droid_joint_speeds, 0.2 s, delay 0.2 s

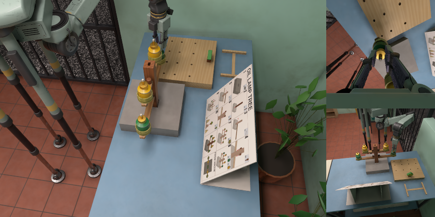R joints -55 108 73 112 65 98 -103, 640 -44 237, -2 -1 -100, 65 -76 -1, 22. Torso joints 619. Base. Camera 518 -952 1033, 8 57 -82, 98 -18 -4

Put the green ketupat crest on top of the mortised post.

[0.01, 0.07, -0.08, -0.08, -0.08, 0.07, 0.03, 0.82, 0.000, 0.000, 0.000, 0.00]
